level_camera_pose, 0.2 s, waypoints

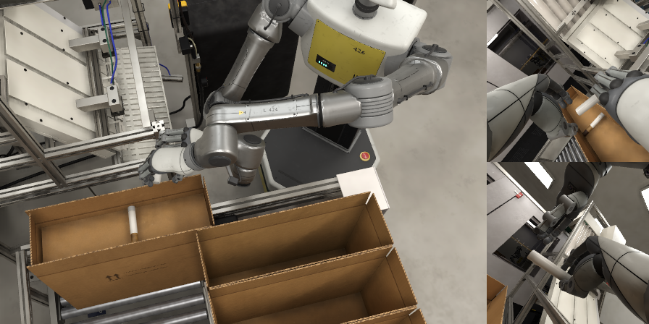R -196 1226 570, -92 40 2, -40 -92 1, 16, tips 16 32 134, 25 64 136, 6 64 135, -12 63 131. L -182 1183 483, -20 97 -11, 98 19 -10, 42, tips 14 -21 134, 25 -80 136, 6 -80 136, -12 -80 131. Camera 2368, 1 91 40, 100 -1 0
R451806393408540502460408501016t500500500i500500500m500500500r500500500 L454796371480597489598519490042t500500500i500500500m500500500r500500500

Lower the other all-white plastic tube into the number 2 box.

R451806393409541502459409501002t500514496i498492497m501496498r500497499 L450796371479598495598520495042
